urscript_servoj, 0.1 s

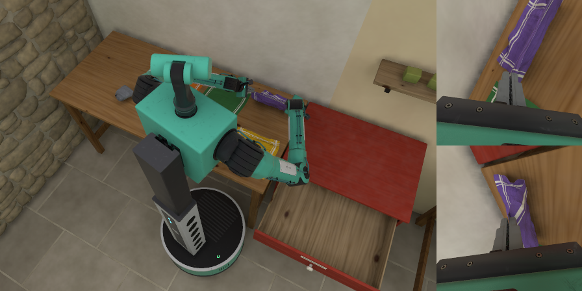R joints 33 22 -42 84 33 -56 120, 717 -114 951, 56 33 -76, -81 -1 -59, 2. L joints 48 37 -78 96 17 -46 10, 670 127 949, 68 -25 -69, -71 -46 -53, 2. Torso joints 832. Base. Camera -387 -556 2385, 38 36 -85, 64 -77 -4
servoj([0.5804, 0.3825, -0.7325, 1.4641, 0.5743, -0.9847, 2.0861]) # right
rq_move(250) # right
servoj([0.8463, 0.6529, -1.3699, 1.6704, 0.3003, -0.8020, 0.1748]) # left
rq_move(251) # left
set_torso([0.832])
set_base([0.000, 0.000, 0.0000])

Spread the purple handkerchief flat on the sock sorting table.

servoj([0.5122, 0.4108, -0.7393, 1.5198, 0.5240, -0.9587, 2.1135]) # right
rq_move(242) # right
servoj([0.7924, 0.6418, -1.3785, 1.7011, 0.2069, -0.8606, 0.2158]) # left
rq_move(255) # left
set_base([0.000, 0.000, 0.0002])
